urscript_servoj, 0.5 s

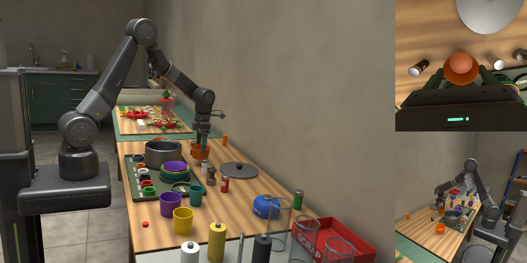R joints -16 42 84 0 55 21, 574 77 93, 0 0 -100, -9 -100 1, 87. Torso joints 480. Base. Camera 142 -1135 533, 31 91 -28, 95 -30 6
servoj([-0.2752, 0.7247, 1.4579, -0.0049, 0.9606, 0.3717])
rq_move(54)
set_torso([0.480])
set_base([0.000, 0.000, 0.0000])

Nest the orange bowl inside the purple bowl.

servoj([-0.1921, 0.4820, 1.6051, -0.0045, 1.0580, 0.2885])
rq_move(62)
